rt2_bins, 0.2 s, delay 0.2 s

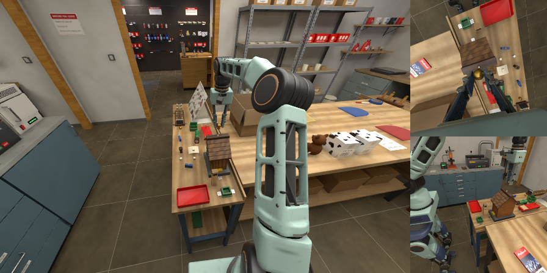R 626 -7 327, 0 0 -100, -1 100 0, 26. Base. Camera 6 127 738, 78 -8 -62, -10 -100 0

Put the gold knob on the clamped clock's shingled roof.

0 127 129 120 128 128 145 255 128 128 128
